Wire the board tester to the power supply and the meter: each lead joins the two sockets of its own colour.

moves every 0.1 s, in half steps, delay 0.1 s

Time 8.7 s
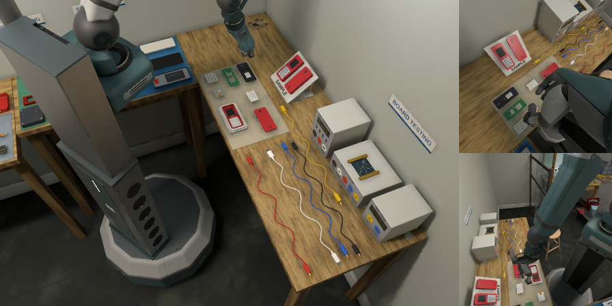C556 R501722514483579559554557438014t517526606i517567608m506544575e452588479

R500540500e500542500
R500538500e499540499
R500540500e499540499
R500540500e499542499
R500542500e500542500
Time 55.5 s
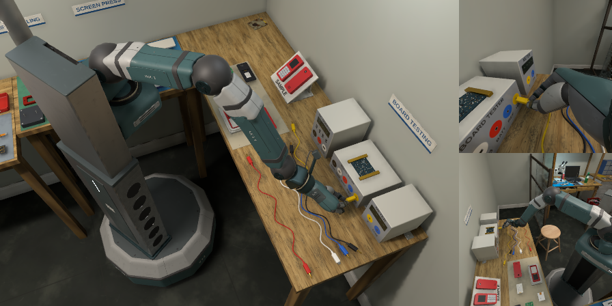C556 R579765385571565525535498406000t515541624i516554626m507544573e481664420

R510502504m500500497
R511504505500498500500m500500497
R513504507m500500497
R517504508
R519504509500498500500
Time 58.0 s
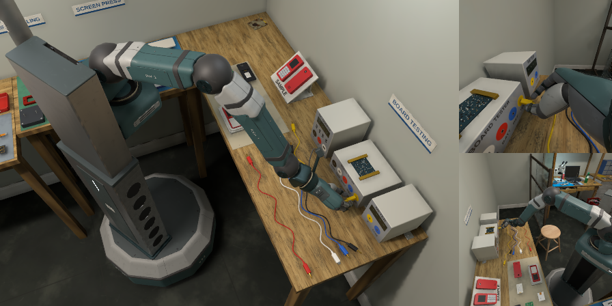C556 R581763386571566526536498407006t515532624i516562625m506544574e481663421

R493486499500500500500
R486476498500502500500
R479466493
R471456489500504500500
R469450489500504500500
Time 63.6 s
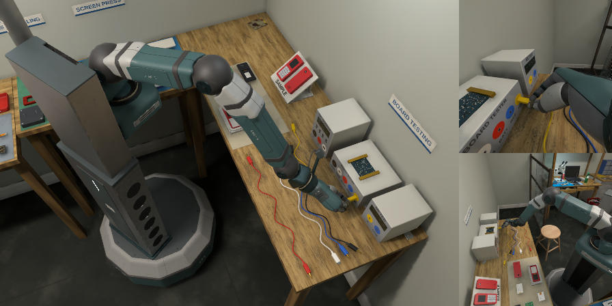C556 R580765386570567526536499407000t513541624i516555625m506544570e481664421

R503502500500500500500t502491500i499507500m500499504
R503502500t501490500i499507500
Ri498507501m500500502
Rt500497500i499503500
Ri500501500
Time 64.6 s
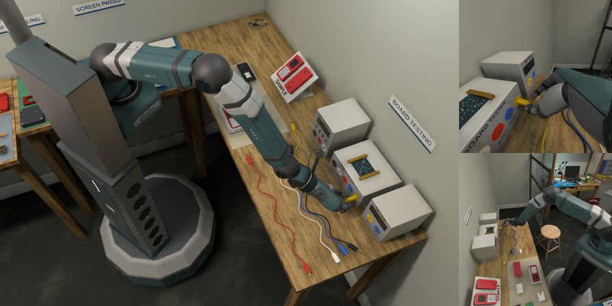C556 R579762385570567526535499406006t515532624i516562625m507543574e480661420

R473454491500504500500
R467448488500504500500
R473454491
R481466493500502500500
R491484497
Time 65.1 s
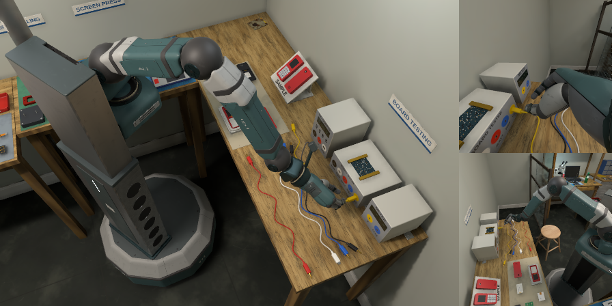C556 R572751382571567524532499405006t515532624i516562625m507543574e475649420

hold
R500500500
hold
R499500499t500505500i500496500
R496506490500502500500
R492514479499502501500
R485524461499506504500t500504500i501496500
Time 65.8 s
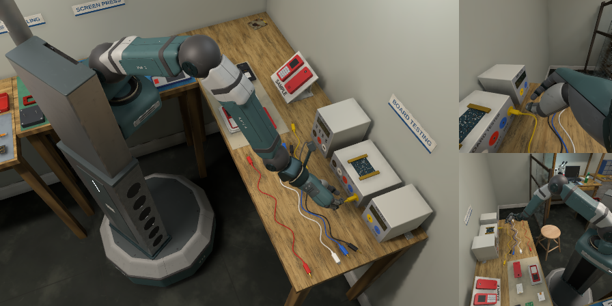C556 R571751380571567523531499405000t515536624i516558625m507543574e475649419

R477532445499508504500t500504500i501496500
R473538438499508504500
R472540434499510504500t500504500i500496500
R472540434500510506500t500504500i500496500
R473538438500508506500i500496500
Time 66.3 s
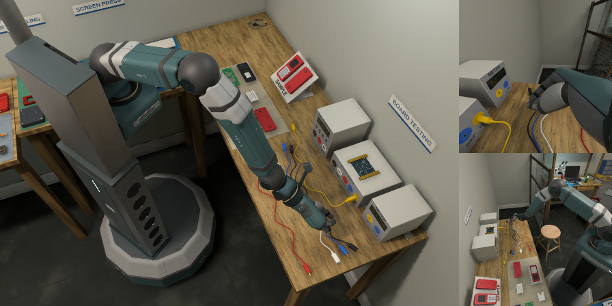C556 R564761364569570517524500403000t515541624i516554626m506543574e474657411

R479528452499506504500t500504499i501496499m500500499
R485518469499504501500t500505498i501495498m500500497
R491508483i501495498
Rm500500497
Rm500500497
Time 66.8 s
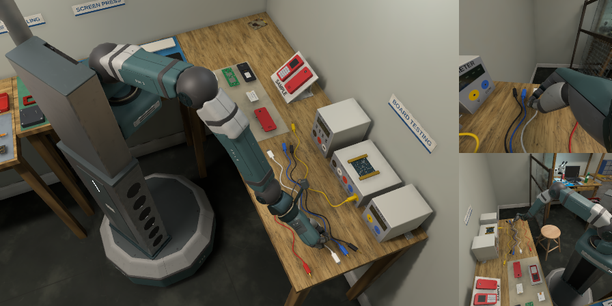C556 R561766356568572514521500402000t515542624i517553625m507543570e473661408

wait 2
Rm500500499
R503506500
R506520500
R507532501t500504499i500496499
R504534501
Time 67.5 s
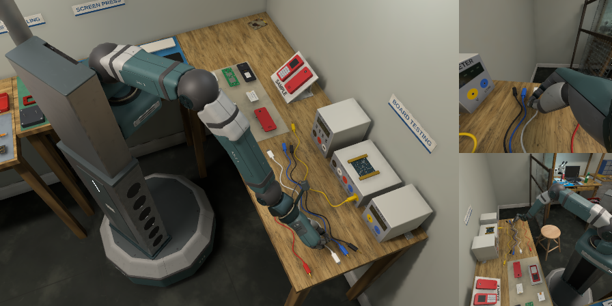C556 R562770356568572514521500402000t515542624i517553626m507543568e474665407

R499526499i501496499
R491516497
R484508493500502500500
R471504489500504500500
R463502487500506500500
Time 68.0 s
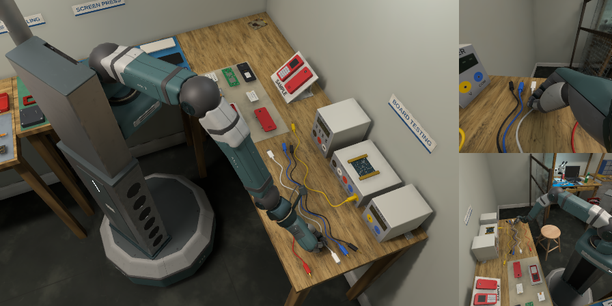C556 R560774356569572514520499402000t516541624i517553626m507543568e474667406

R460502484501506501500t500505498i501495498
R460502484501506501500t500507498i501493498m500501498
R460502484500506500500
R459500483500506500500m500500497
R459500483500506500500t499507498i500492497m500500498
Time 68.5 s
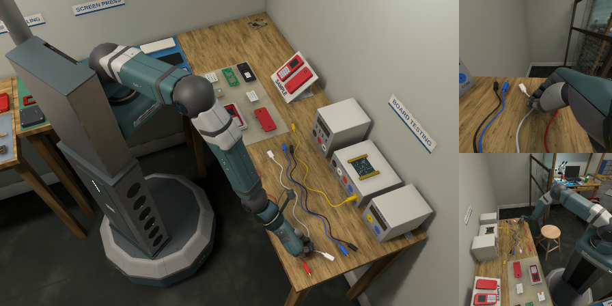C556 R548774351569572510514500401000t516542624i517552626m507544566e470663403

R464498485500506500500m500500498
R471494489
R484482493
R497462497
R503454500
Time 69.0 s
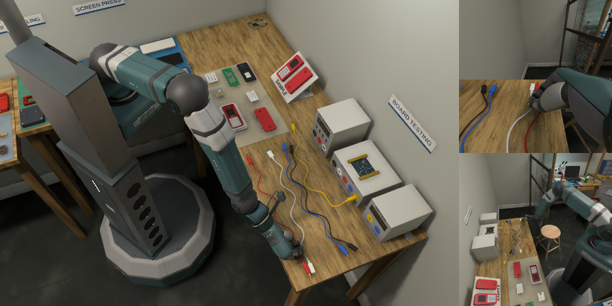C556 R542770348569572507511500401000t515542625i516552626m507544565e467658402

R504456501
R501470501
Rt501505499i501496499m500500501
Rm500500502
R500500500t500504498
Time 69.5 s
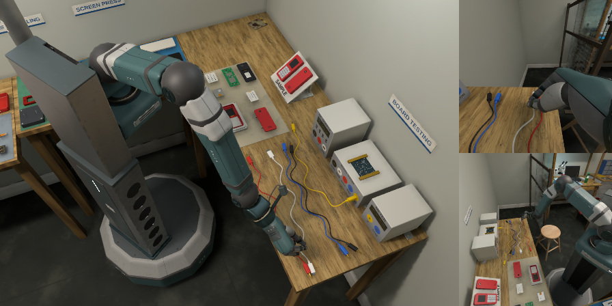C556 R543763349569572508511500401000t515542625i517553626m507544566e466653403

Rm500500502
Ri501496498m500500502
hold
R496508502500500500500
R487520505
R483532506i500496499
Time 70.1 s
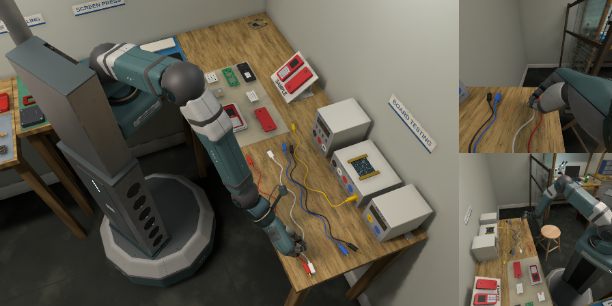C556 R542764349569572508511500401000t515542624i517553625m507544568e466654403

R482538508500502500500
R486538506
R493530502
R504520501500500500500t500503499
R513508504500498500500i501496499
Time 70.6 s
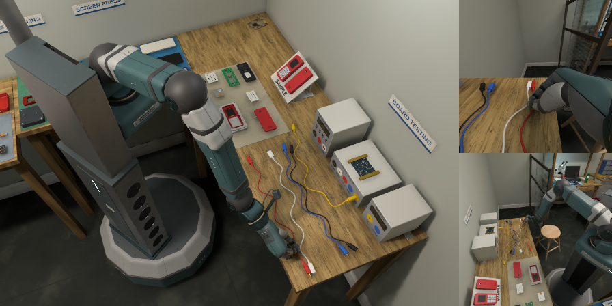C556 R539773350569572507510500401000t515542624i517553626m507544568e467660401

R520502508500496500500
R526502508500496500500
R521496507t500506498i501493498m500500499
R509484503m500500498
R496468499t501507498i501493497m500500497
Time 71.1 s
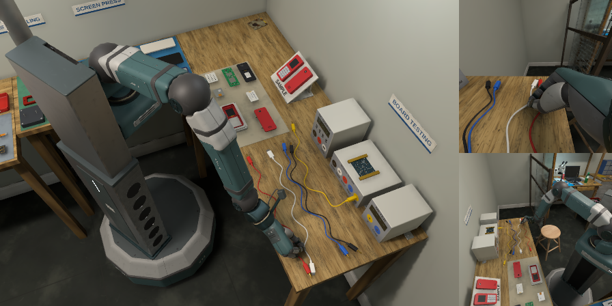C556 R544773352569572509513500401000t515542624i517553626m507544568e469660403

R486456495t501507498i501493497
R483452495500502500500
R484456496500502500500
R491470497t500504499i500496499
R496486499m500500501
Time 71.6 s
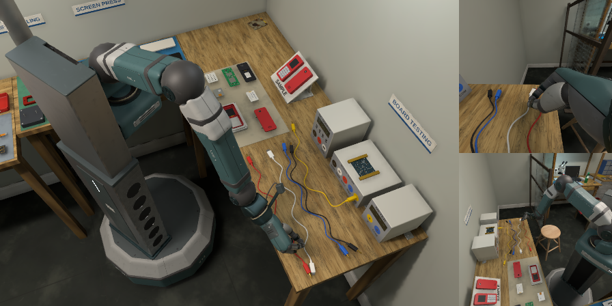C556 R541762351569572508511500401000t515542624i517553626m507544565e465650404

Rm500500502
Rt501503499
Rm500500502
R506504494503502500500t501502499i501497499m500500502
R514510483508506500500t500496500i500503500m500499504
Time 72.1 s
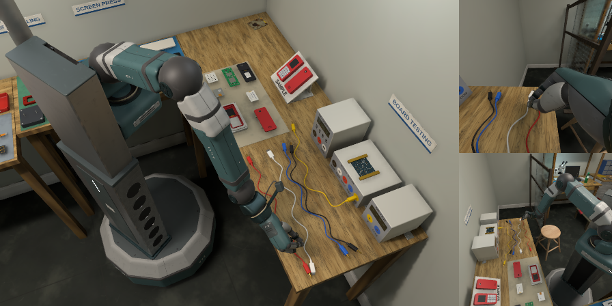C556 R540761350569572508511500401000t515542624i517553626m507544567e465650404

R520516470514510500500t500490500i499509500m500500505
R526518461518512501500t500488500i499511500m500500506
R529520458520514502500t500491500i499509500
R529522455518514501500
R520522464514512500500t500499500
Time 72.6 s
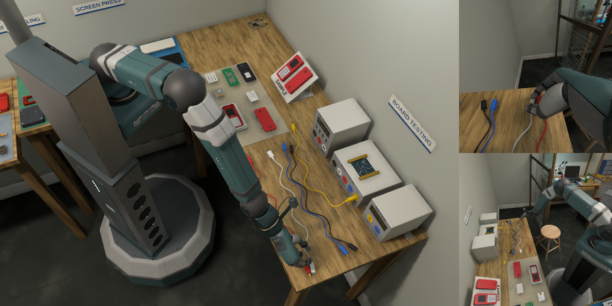C556 R548767341570571512500517401009t515530624i516564626m507544574e467659401

R511524480508506500500
R503520491i499500500
R500514497
R499508499500500500500
Rt500501500
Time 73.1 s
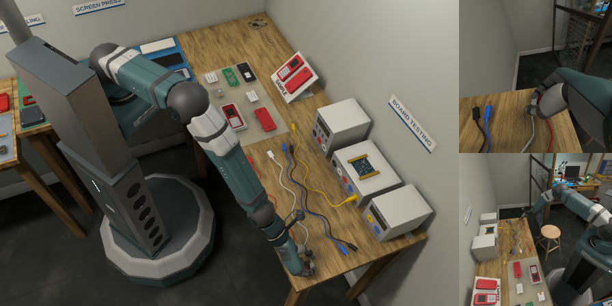C556 R550771338570570512497520402009t515530624i515563626m507544575e468665399

hold
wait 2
R506504506
R510504510500498500500
R516504512
R517504514501496501500
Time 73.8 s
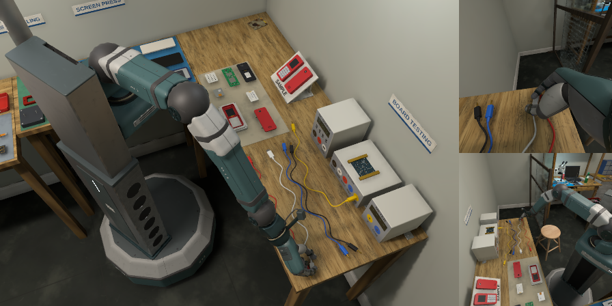C556 R551771339570570513498520402008t515531624i515563626m507544575e468666400

R519500512
R519498512500496500500
R519498512
R516496512500498500500
R509488508500498500500
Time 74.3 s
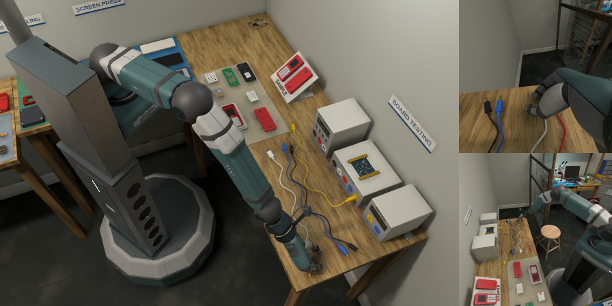C556 R556771342569570516501521402008t515531624i515564626m507544575e470667402

R499476504
R480464503500502500500
R466454504
R463454504500504500500
R470462505
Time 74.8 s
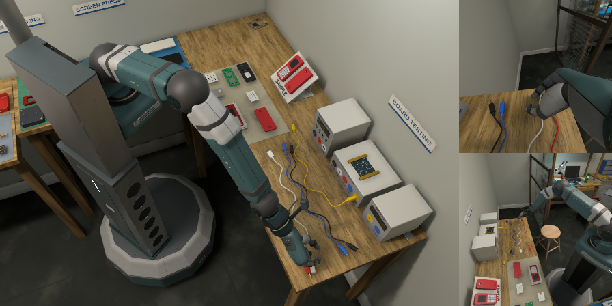C556 R551762343570570514499521402008t515531624i515564626m507544575e467656403

R483480503
R494494503
hold
hold
R501520490506506497500
R502538483511514494500
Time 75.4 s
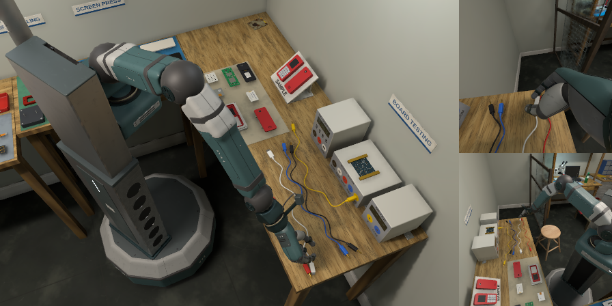C556 R548759344570570514499521402008t515531624i515564626m507544575e466652403

R501546482511514494500
R500544486510510496500
R496532490506508497500
R490520493
R486512492500502500500
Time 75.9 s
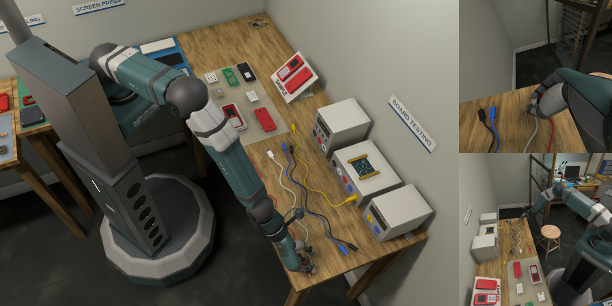C556 R549770340574566512490529405008t515531624i515564626m507544575e467662400

R481510493500502500500
R481510493500502500500i500501500
R484512493
R494510492501502501500
R505508491i499505501
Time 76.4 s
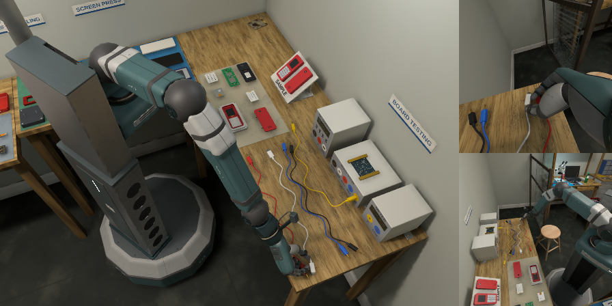C556 R545771338574566511488529405006t515531624i516560625m507544575e466663399

R516506498501498501500
R521504507i498506501
R524502512500496500500i498506501
R526502514500496500500
R519494509i499502501
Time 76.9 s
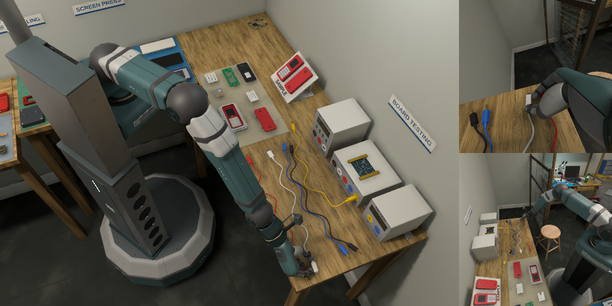C556 R549772338574566512489529405008t515531624i515564625m507544575e468665399

R509484505500498500500i500500501
R496468507i500498500
R486454512
R482448516
R482454516
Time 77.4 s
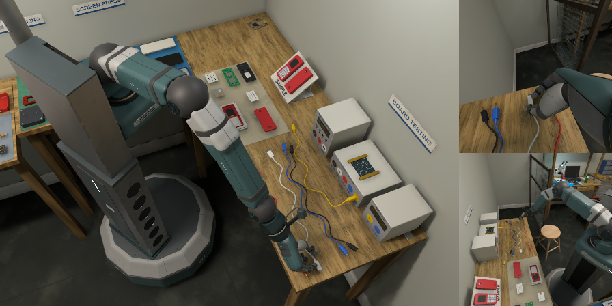C556 R549765341574566513491529405008t515531624i515564626m507544575e467657402

R490472510
hold
hold
hold
hold
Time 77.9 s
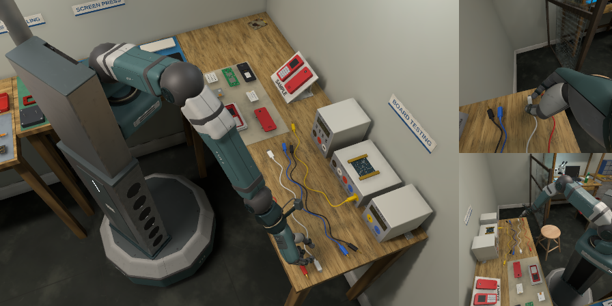C556 R548760343574566513491529405008t515531624i515564626m507544575e466653403

Rt500496501i500506501
Rt500483503i499520502
Rt500468501i499534499
Rt500463498i500535496
Rt500471496i501524495
hold
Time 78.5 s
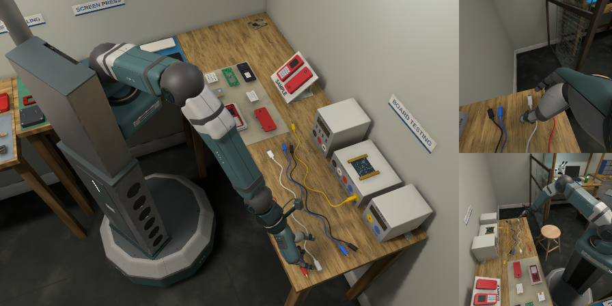C556 R548760343574566513491529405050t515504626i514595626m507544575e466653403

Ri501504499
hold
hold
R494504489499502499500t500506501i500493502
R487510476494502497500t501516501i500481498
R476516458490504496500t501516499
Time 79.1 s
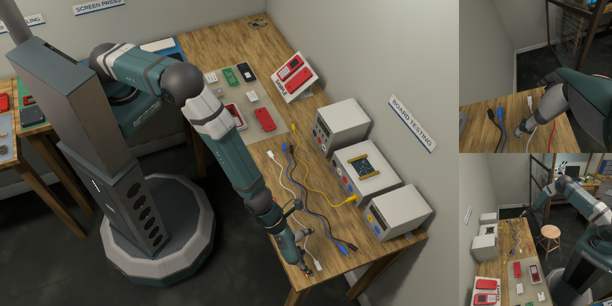C556 R547760341574566512490528405068t515491624i515603624m507544575e465654401

R469522443489504495500t500513495i500486492
R464526436487506496500t500511488i501487484
R465526439487506496500t500511484i501489486
R472520451489504495500t501510487i501490491
R481512468491502497500t501513492i501492498
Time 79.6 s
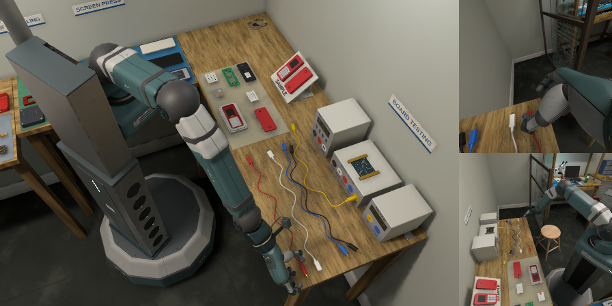C556 R539767326577564502487518403032t516513611i516576608m507544575e462663394

R488506483496502499500t500502498i500500499m500500499
Rt500505499i500497499m500500497
Ri500498500m499500500
hold
Rt500502500i500498501
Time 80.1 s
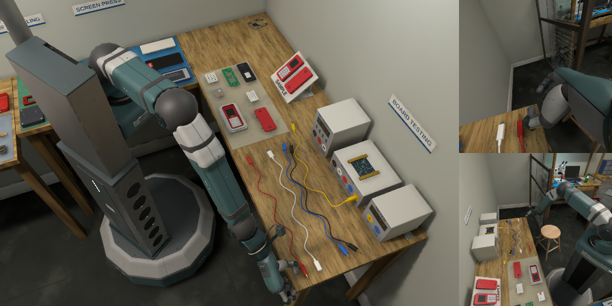C556 R537768323578563499486516402020t516522606i517571607m506544573e461664393

Rt501500500i500499500 B501500500
Rt501502500 B510500500
Ri500498499m501500499 B524500500
Rt500501500i500499500m501500500 B537500506
Rt500501499i501497499m500500499 B540501512
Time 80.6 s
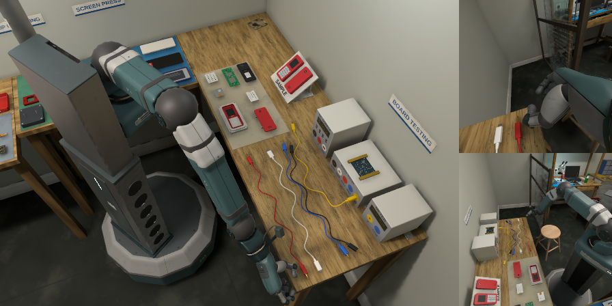C556 R538768325578563497484516403017t517524606i517569607m506544574e466664399

Rt500501500i500500501m500500501 B533501512
Ri500501500 B517501511
hold
hold
Rt500499500
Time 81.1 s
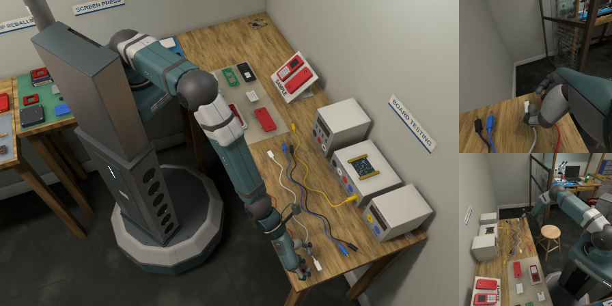C556 R549768338578563499487516402016t517525606i517569607m506544575e473664408

hold
hold
hold
hold
hold
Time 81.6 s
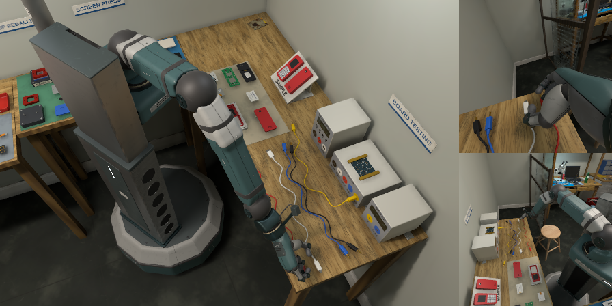C556 R548768337578563499486516402017t517525606i517569607m506544575e472664407

R514510505500496503500 B500500500
R529520511500492506500
R527528512500494506500
R519528509502496504500
R511524505
